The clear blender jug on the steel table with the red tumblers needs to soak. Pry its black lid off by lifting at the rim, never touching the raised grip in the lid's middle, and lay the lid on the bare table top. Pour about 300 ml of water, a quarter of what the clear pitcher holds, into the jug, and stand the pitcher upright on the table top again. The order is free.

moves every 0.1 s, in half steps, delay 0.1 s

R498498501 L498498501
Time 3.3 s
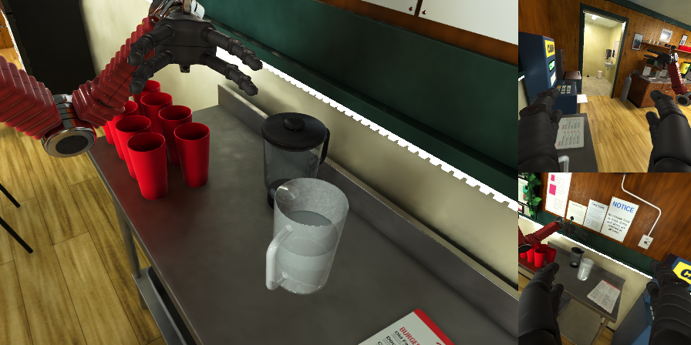C537 R438531230562507578574463444126t518426647i518574647m482574647r482426647e357593203 L481549363527507404404489473126t518574647i518426647m482426647r482574647e405599413

Lt500502499i500498499m500498499r500502499
Lt500510495i500490495m500490495r500510495
Lt500519488i500480489m500480489r500520489
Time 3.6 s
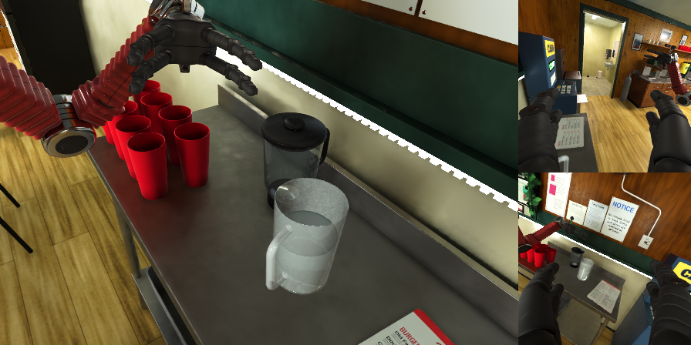C537 R438531230562507578574463444126t518426647i518574647m482574647r482426647e357593203 L481549363527507404404489473126t518575646i518425646m482425646r482575646e405600413

Lt500523483i500476484m500476484r500524484
Lt500518485i500480486m500480486r500520486
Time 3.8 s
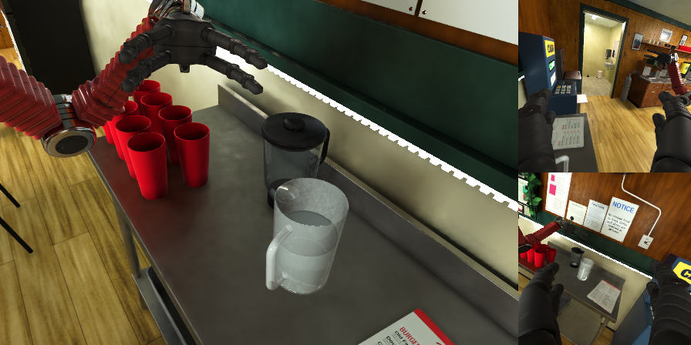C537 R438531230562507578574463444126t518426647i518574647m482574647r482426647e357593203 L481549363527507404404489473126t518592636i518409638m482409638r482591638e405600413

hold
Li500495496m500495496r500505496
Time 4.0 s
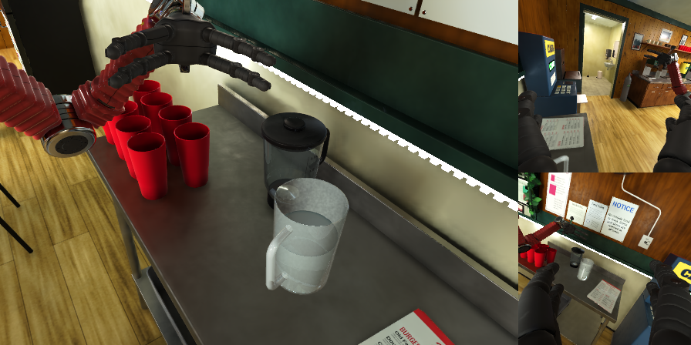C537 R438531230562507578574463444126t518426647i518574647m482574647r482426647e357593203 L481549363527507404404489473126t518600629i518401631m482401631r482599631e405600413

hold
Lt500499500
L502502506503498501500
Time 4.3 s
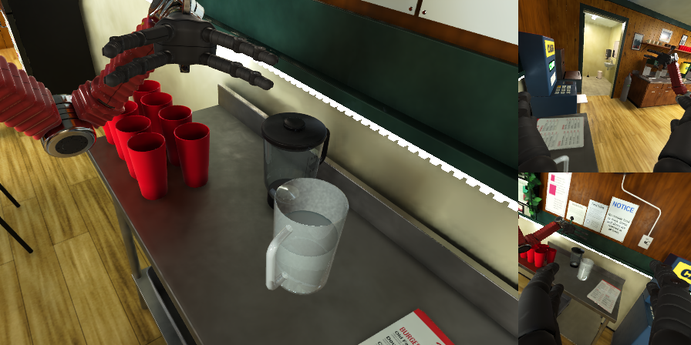C537 R438531230562507578574463444126t518426647i518574647m482574647r482426647e357593203 L481549363527507404404489473126t518601627i518398629m482398629r482602629e405600413

L506510515507492506500
L512520530512486512500t500498502i500502501m500502501r500498501
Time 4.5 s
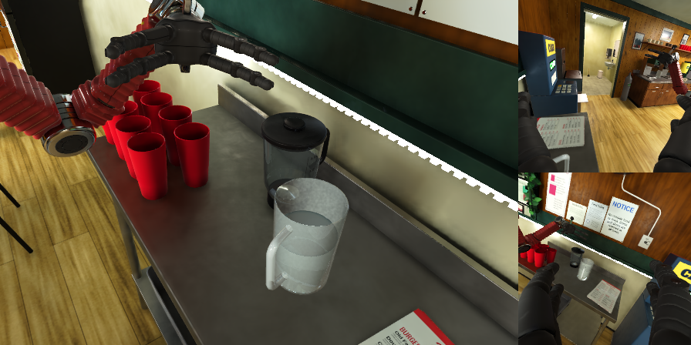C537 R438531230562507578574463444126t518426647i518574647m482574647r482426647e357593203 L482550364528509404405488471126t518600627i518398629m482398629r482602629e405599413

L518530542516480517500i500501500m500501500r500499500
L523536549519476520500t500498502i500504502m500504502r500496502
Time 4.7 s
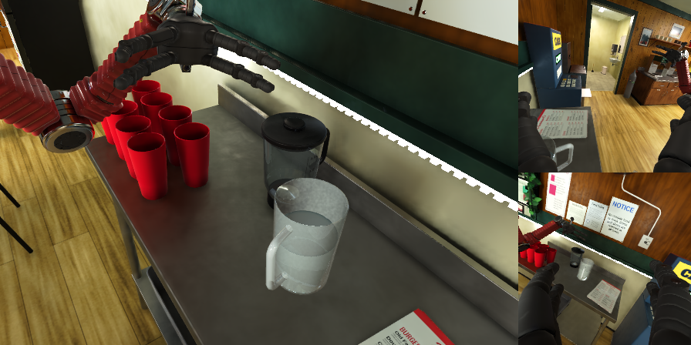C537 R438531230562507578574463444126t518426647i518574647m482574647r482426647e357593203 L483552367533515407407485465126t518599628i518399630m482399630r482601630e403598415

L524540551522474521500t500496503i500503502m500503502r500497502
L525538550522474521500t500491506i500510507m500510507r500490507
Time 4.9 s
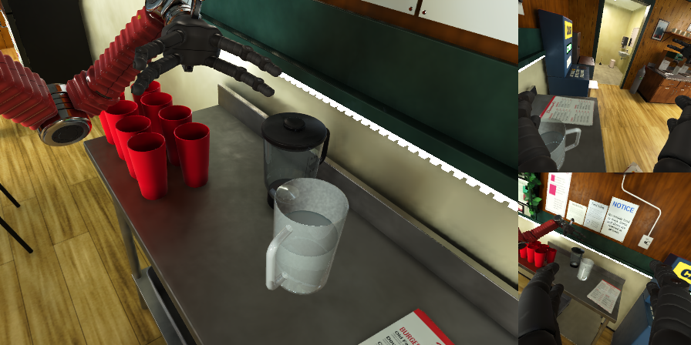C537 R438531230562507578574463444126t518426647i518574647m482574647r482426647e357593203 L486557372539524411412481456126t518598629i518402632m482402632r482598632e401596418

L526540552522474521500t500499500i500502501m500502501r500498501
L526538552522474521500t500497502i500509505m500509505r500491505
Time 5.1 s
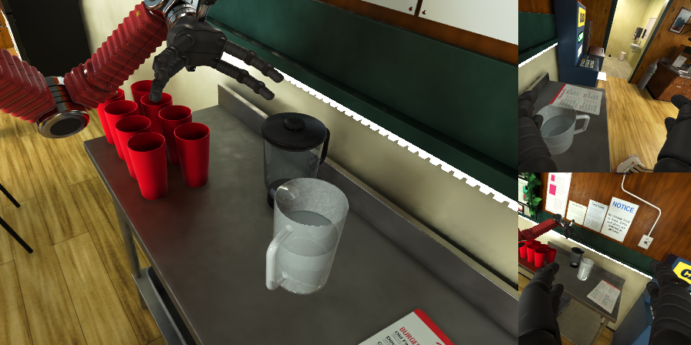C537 R438531230562507578574463444126t518426647i518574647m482574647r482426647e357593203 L490563379546537419420478444126t518592633i518407635m482407635r482593635e399592422

L525538555522474521500t500502499i500498498m500498498r500502498
L527538554522474521500i500501500m500501500r500499500
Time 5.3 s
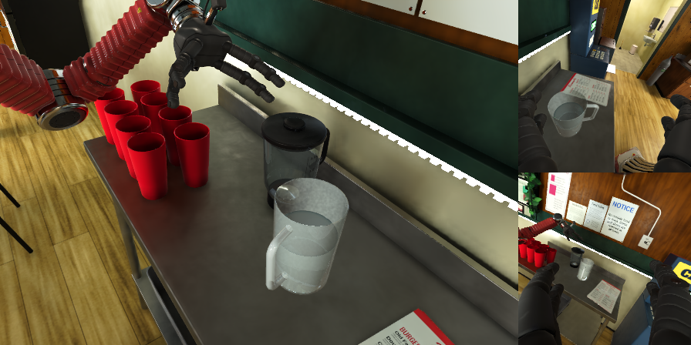C537 R438531230562507578574463444126t518426647i518574647m482574647r482426647e357593203 L493567385550546427427477435126t518593633i518409636m482409636r482591636e398589426

L527538554522474521500t500503499i500498499m500498499r500502499
L530538555522474521500t500499502
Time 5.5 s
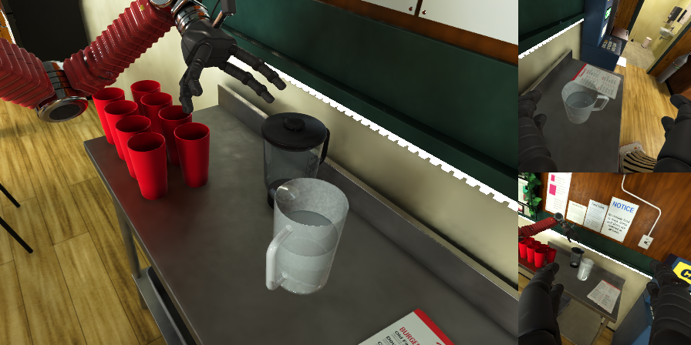C537 R438531230562507578574463444126t518426647i518574647m482574647r482426647e357593203 L495571390552553434434477429126t518594632i518408635m482408635r482592635e398588427

L530538555521474519500t500499501i500503502m500503502r500497502
L530536557522474521500t500493504i500513506m500513506r500487506
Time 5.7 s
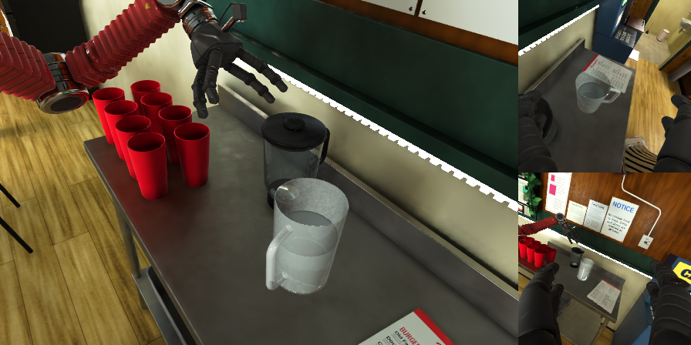C537 R438531230562507578574463444126t518426647i518574647m482574647r482426647e357593203 L498575395554562443442478422126t518594633i518408635m482408635r482592635e398585430

L531536559522474521500t500498502i500501500m500501500r500499500
L532536560522474521500t500493505i500506503m500506503r500494503
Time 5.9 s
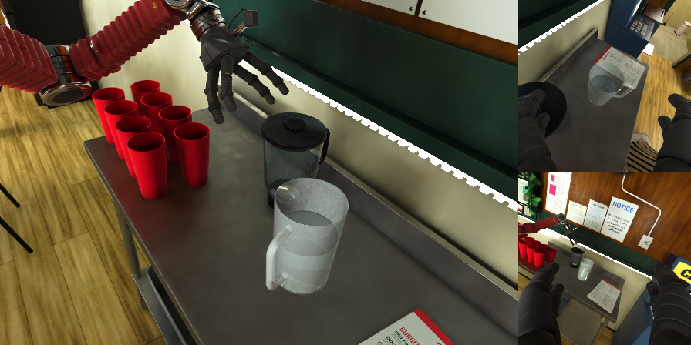C537 R438531230562507578574463444126t518426647i518574647m482574647r482426647e357593203 L502579402553571453452480415126t518591635i518414638m482414638r482586638e399581432

L533538562522474521500t500501500i500495498m500495498r500505498
L533536564522474521500t500501500
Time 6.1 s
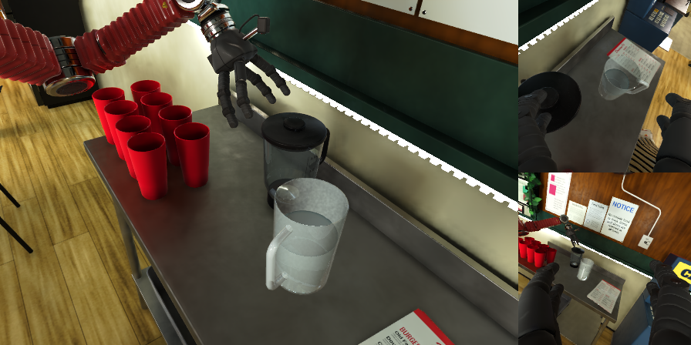C537 R438531230562507578574463444126t518426647i518574647m482574647r482426647e357593203 L505584408552578464461483409126t518589637i518414638m482414638r482586638e401577435

L534534566522474521500t500502499
L537534567522474521500
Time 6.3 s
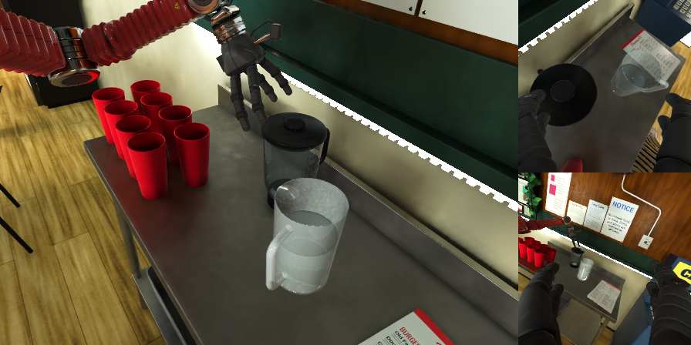C537 R438531230562507578574463444126t518426647i518574647m482574647r482426647e357593203 L510589417547585477473489404126t518591636i518411637m482411637r482589637e407571437

L536532565521476519500t500499500
L532528556518480516500
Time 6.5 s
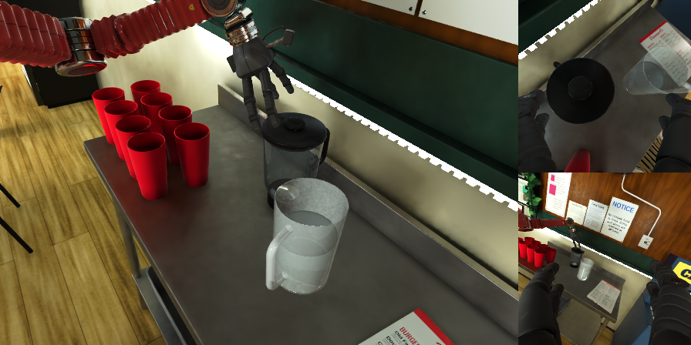C537 R438531230562507578574463444126t518426647i518574647m482574647r482426647e357593203 L514593425542590488482495402126t518590636i518410637m482410637r482590637e411566439

L521518541514486512500
L512508523507492506500
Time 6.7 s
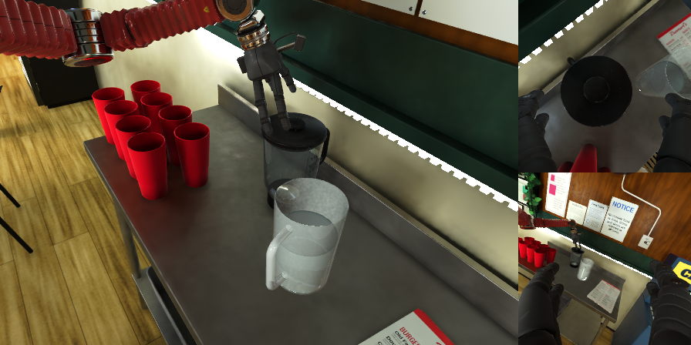C537 R438531230562507578574463444126t518426647i518574647m482574647r482426647e357593203 L516595428539592493487498401126t518590636i518410637m482410637r482590637e413564439

hold
hold
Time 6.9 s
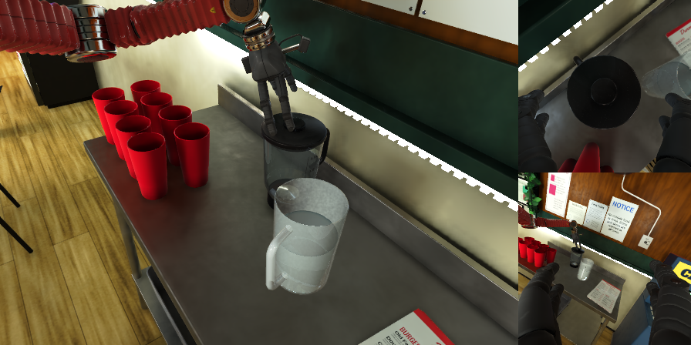C537 R438531230562507578574463444126t518426647i518574647m482574647r482426647e357593203 L517596431537593496489500401126t518590636i518410637m482410637r482590637e415562439

hold
hold
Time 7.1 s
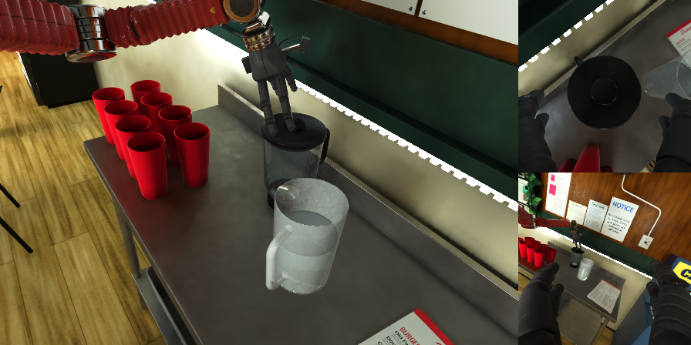C537 R438531230562507578574463444126t518426647i518574647m482574647r482426647e357593203 L517596430537593496489500401126t518590636i518410637m482410637r482590637e415562439

hold
L497496499
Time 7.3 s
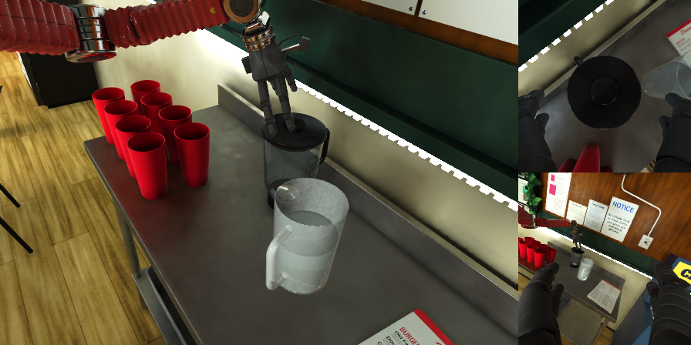C537 R438531230562507578574463444126t518426647i518574647m482574647r482426647e357593203 L517596430537593496489500401126t518590636i518410637m482410637r482590637e415562439

hold
hold
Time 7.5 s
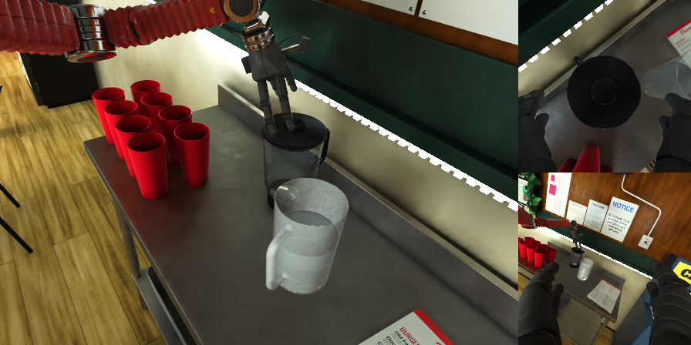C537 R438531230562507578574463444126t518426647i518574647m482574647r482426647e357593203 L517596430537593496489500401126t518590636i518410637m482410637r482590637e415562439

Lt500501500i500501500m500501500r500499500
L503506501t500499501
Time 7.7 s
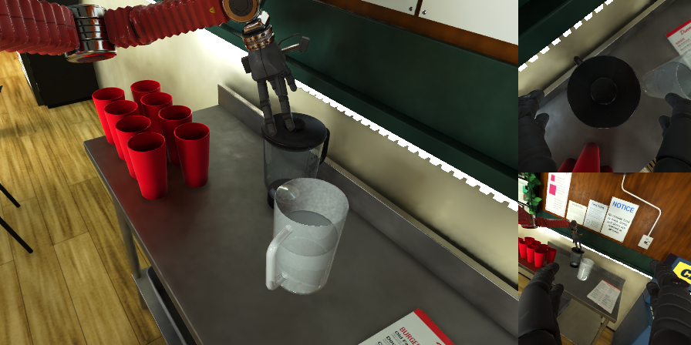C537 R438531230562507578574463444126t518426647i518574647m482574647r482426647e357593203 L517596430537593496489500401126t518590636i518411637m482411637r482589637e415562439

L507514501i500502502m500502502r500498502
L513526501t500498501i500501501m500501501r500499501
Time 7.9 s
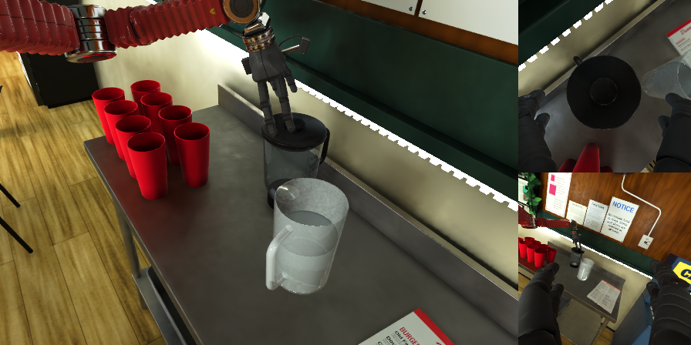C537 R438531230562507578574463444126t518426647i518574647m482574647r482426647e357593203 L517597430537593496489500401126t518590637i518411637m482411637r482589637e415562439

L517536499t500493504i500510505m500510505r500490505
L519542499t500497502i500502501m500502501r500498501
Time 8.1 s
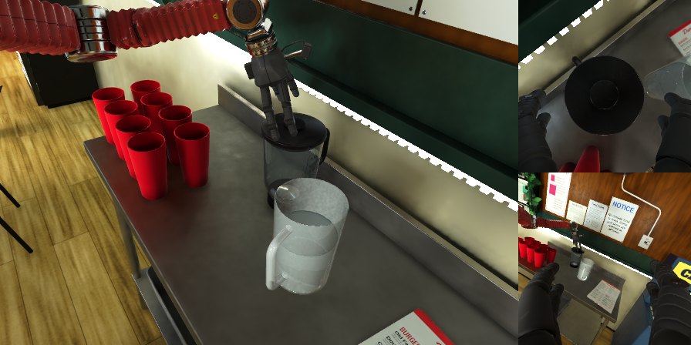C537 R438531230562507578574463444126t518426647i518574647m482574647r482426647e357593203 L519600430537593496489500401126t518589637i518412638m482412638r482588638e416562439

L517540499t500499500i500502501m500502501r500498501
L513530499t500495503i500510505m500510505r500490505
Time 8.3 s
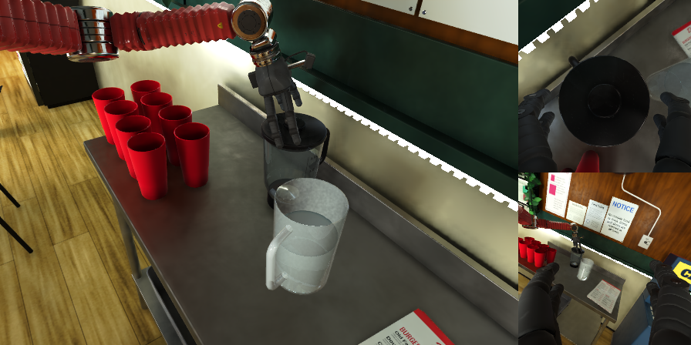C537 R438531230562507578574463444126t518426647i518574647m482574647r482426647e357593203 L521605430537593496489500401126t518585639i518416640m482416640r482584640e417562439

L508518499t500499502i500500501m500500501r500500501
L502508499t500499501i500503502m500503502r500497502
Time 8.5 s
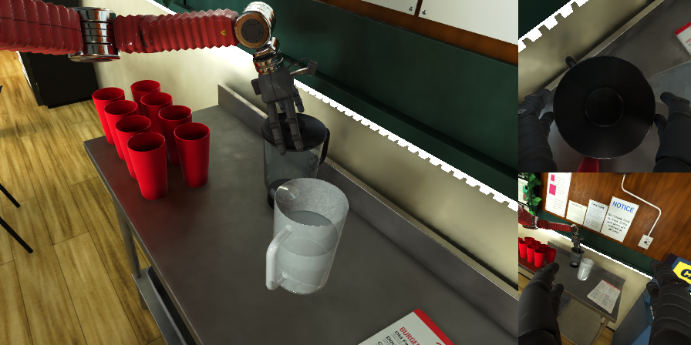C537 R438531230562507578574463444126t518426647i518574647m482574647r482426647e357593203 L522608430537593496489500401126t518583641i518420642m482420642r482579642e418562438

Lt500492503i500513505m500513505r500487505
Lt500499500i500498499m500498499r500502499
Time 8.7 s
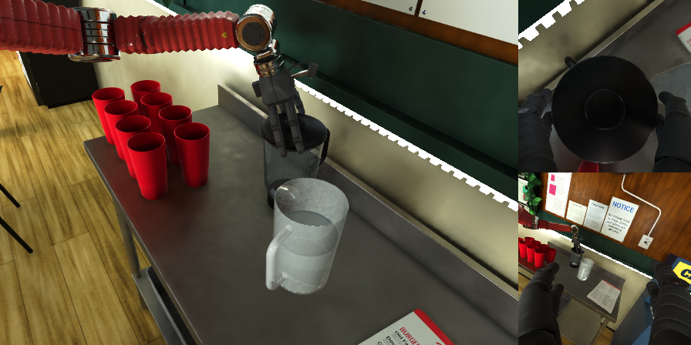C537 R438531230562507578574463444126t518426647i518574647m482574647r482426647e357593203 L522609430537593496489500401126t518583641i518419642m482419642r482581642e419562438

Lt500501500
Lt500500501i500502501m500501501r500498501
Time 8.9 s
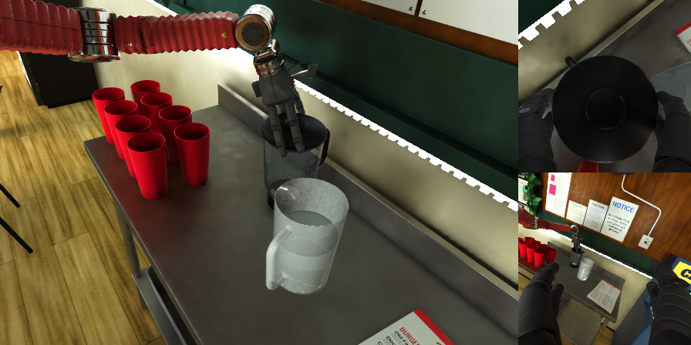C537 R438531230562507578574463444126t518426647i518574647m482574647r482426647e357593203 L522609430537593496489500401126t518581642i518419642m482419642r482582642e418562438

Lt500490504i500517506m500517506r500483506
Lt500480507i500531509m500531509r500469509
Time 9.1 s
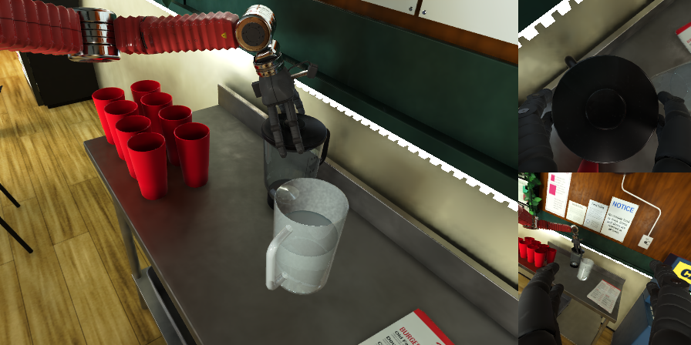C537 R438531230562507578574463444126t518426647i518574647m482574647r482426647e357593203 L522609430537593496489500401126t518581642i518420642m482420643r482581642e418562438

Lt500479506i500533508m500532508r500467508
Lt500480506r500468508
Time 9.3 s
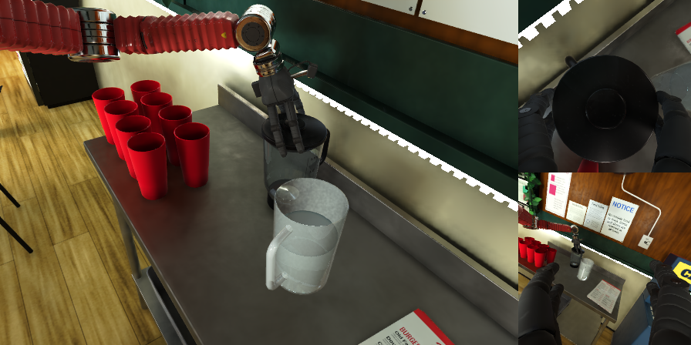C537 R438531230562507578574463444126t518426647i518574647m482574647r482426647e357593203 L522608430538593496489500401126t519578643i518423644m482424644r482577643e418562438

Lm500529507
L501496502
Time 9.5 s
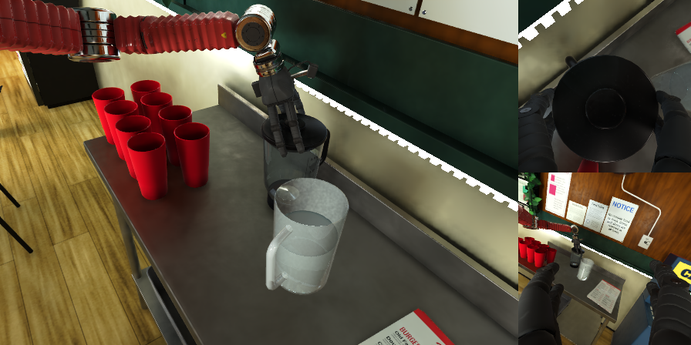C537 R438531230562507578574463444126t518426647i518574647m482574647r482426647e357593203 L522608430537593496489500401126t519578644i518423644m482424644r482577643e418562438

L501492502
L500490500
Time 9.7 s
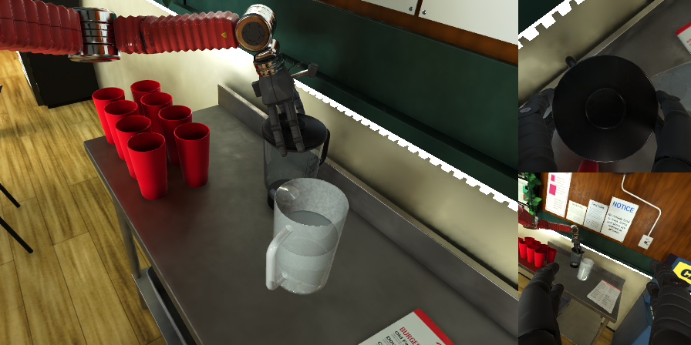C537 R438531230562507578574463444126t518426647i518574647m482574647r482426647e357593203 L522608430537593496489500401126t519578644i518423644m482424644r482577643e419562438

L500488500
L497488499502500499500
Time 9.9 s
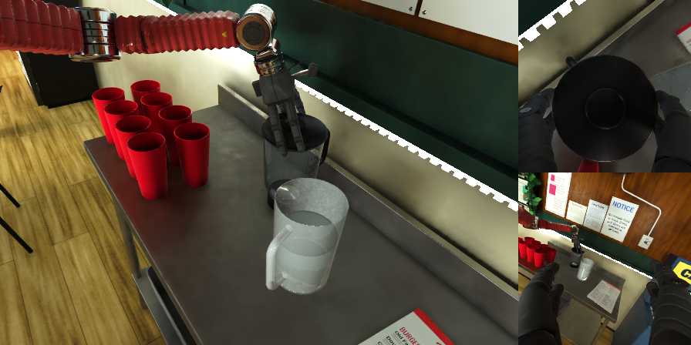C537 R438531230562507578574463444126t518426647i518574647m482574647r482426647e357593203 L522608430537593496489500401126t519578644i518423644m482424644r482577644e418562438

L497488499504500498500
L497490499507500495500
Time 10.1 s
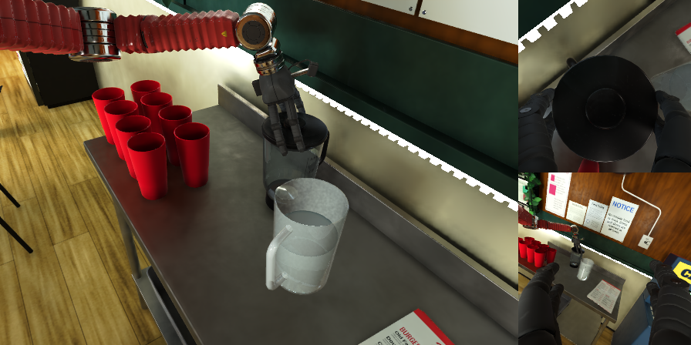C537 R438531230562507578574463444126t518426647i518574647m482574647r482426647e357593203 L522608430538593497489501401126t519578644i518423644m482424644r482577643e418562438

L499490498507500495500
L497492499506500498500
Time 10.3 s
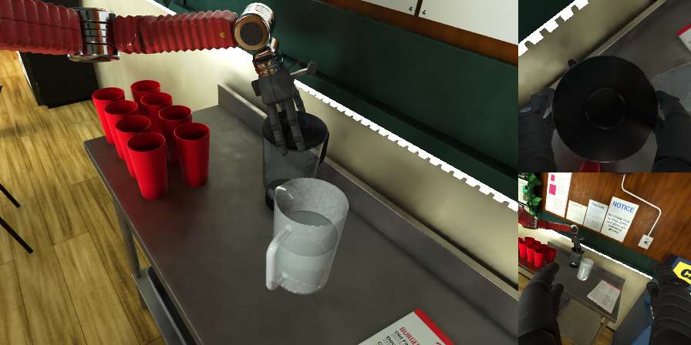C537 R438531230562507578574463444126t518426647i518574647m482574647r482426647e357593203 L522607430540592499489504401126t519578644i518423644m482424644r482577643e417562438

hold
hold
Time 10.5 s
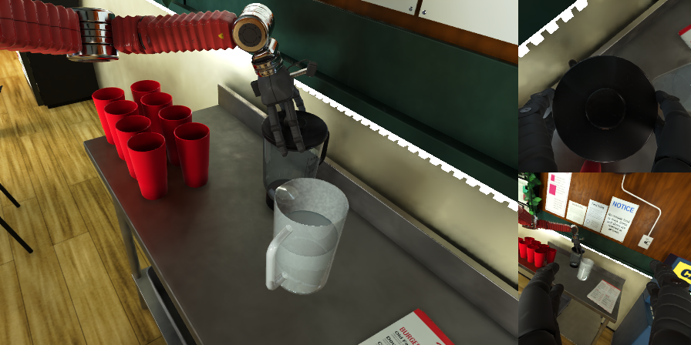C537 R438531230562507578574463444126t518426647i518574647m482574647r482426647e357593203 L522607430540592500489505401126t519578644i518423644m482424644r482577643e417562438

hold
L497490499505500496500
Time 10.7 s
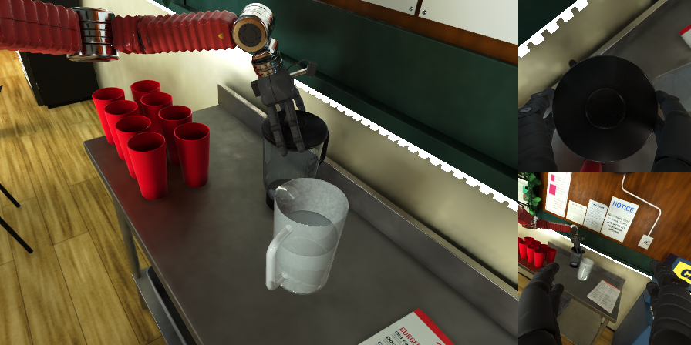C537 R438531230562507578574463444126t518426647i518574647m482574647r482426647e357593203 L522607430540592500489505401126t519578644i518423644m482424644r482577643e417562438

L497488499508500494500
L497488499512500493500
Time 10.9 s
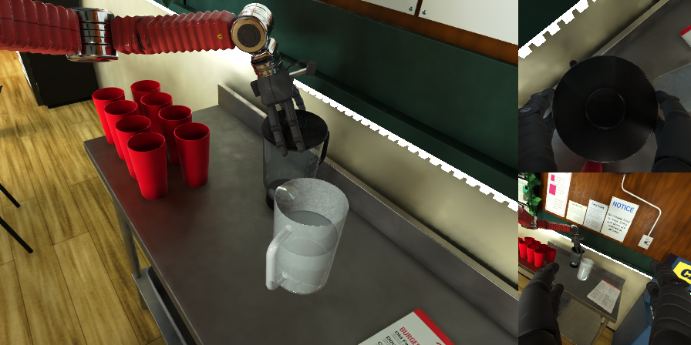C537 R438531230562507578574463444126t518426647i518574647m482574647r482426647e357593203 L522607430542591503490508401126t519578644i518423644m482424644r482577643e417563439

L498486501511500495500
L498486501507500501500
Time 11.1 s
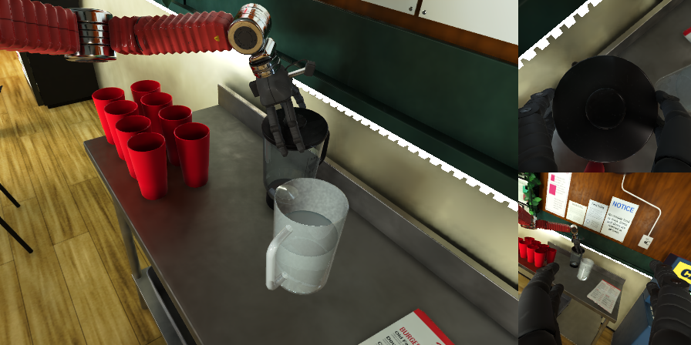C537 R438531230562507578574463444126t518426647i518574647m482574647r482426647e357593203 L522606430543590506490512401126t519578644i518423644m482424644r482577643e416563439

L501482502501500508500
L497488503495500515500
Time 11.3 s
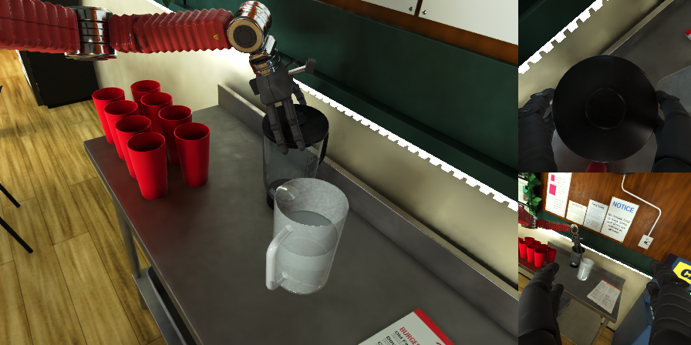C537 R438531230562507578574463444126t518426647i518574647m482574647r482426647e357593203 L522605430542590508490513401126t519578644i518423644m482424644r482577643e416562439

L495488504492500516500
L483490505493498514500
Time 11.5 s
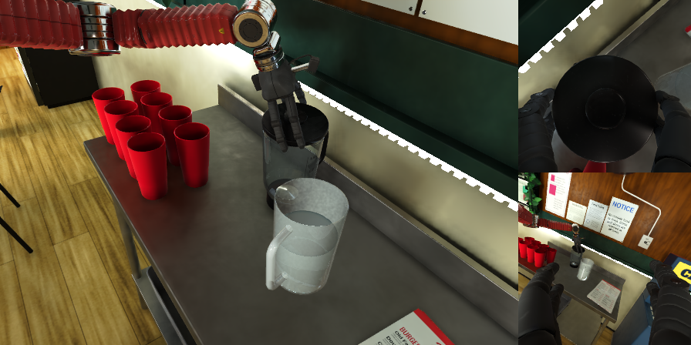C537 R438531230562507578574463444126t518426647i518574647m482574647r482426647e357593203 L522604430537593506489510401126t519578644i518423644m482424644r482577643e419560439

L474492505494498507500
hold
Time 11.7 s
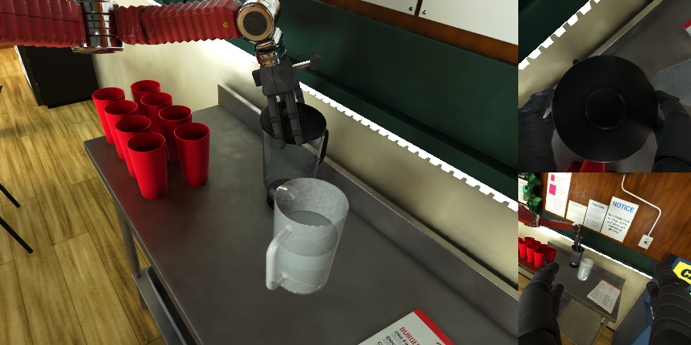C537 R438531230562507578574463444126t518426647i518574647m482574647r482426647e357593203 L520603431533594504489508401126t519578644i518423644m482424644r482577643e420558439

L492498501
hold
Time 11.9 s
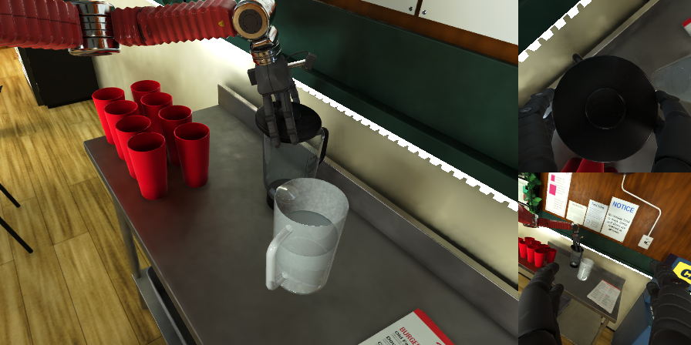C537 R438531230562507578574463444126t518426647i518574647m482574647r482426647e357593203 L518603431533594503489507401126t519578644i518423644m482424644r482577643e418559439

hold
L487488501497500499500
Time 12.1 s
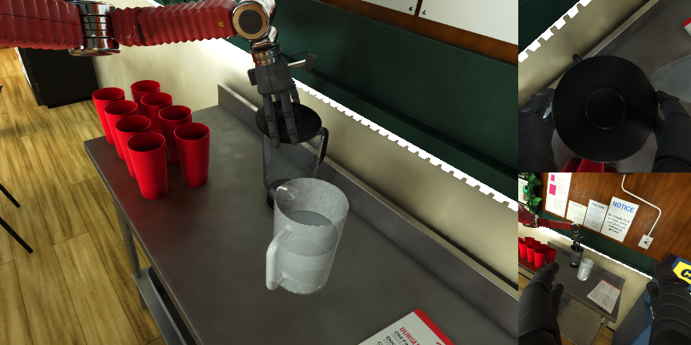C537 R438531230562507578574463444126t518426647i518574647m482574647r482426647e357593203 L519603431533594503489507401126t519578644i518423644m482424644r482577643e418559439

L471482499494500496500
L452482479494496496500
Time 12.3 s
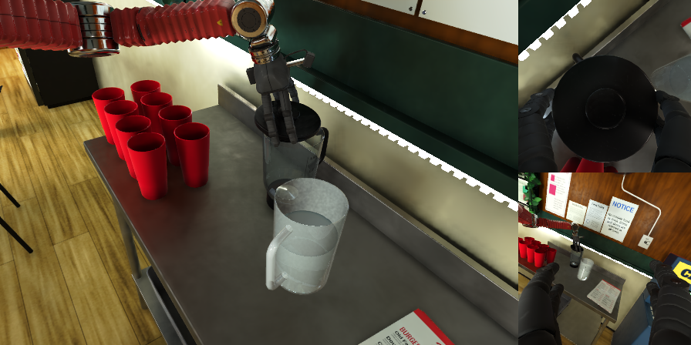C537 R438531230562507578574463444126t518426647i518574647m482574647r482426647e357593203 L517601431533594502489506401126t519578644i518423644m482424644r482577643e418560439

L439488454494494496500
L431496429495492498500
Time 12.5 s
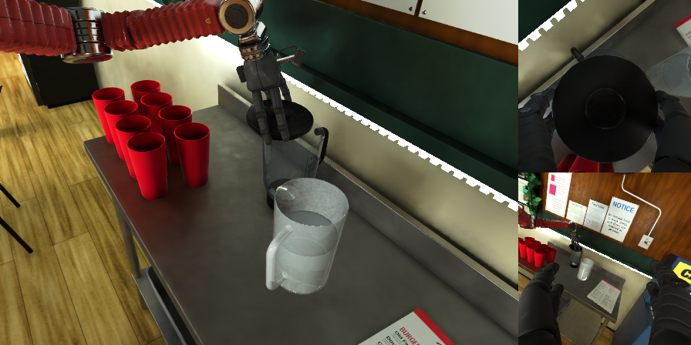C537 R438531230562507578574463444126t518426647i518574647m482574647r482426647e357593203 L512600428535594500491504400126t519578644i518423644m482424644r482577643e413563439

L428506417496490500500
L431520414498488501500
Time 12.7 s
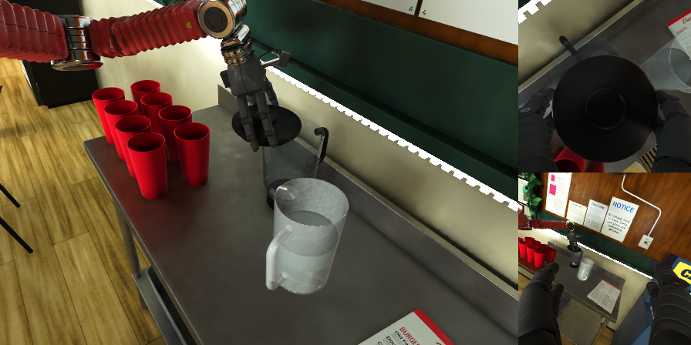C537 R438531230562507578574463444126t518426647i518574647m482574647r482426647e357593203 L503601418536593500495502400126t519578644i518423644m482424644r482577643e405569439

L435534419498488501500
L447558431498492501500
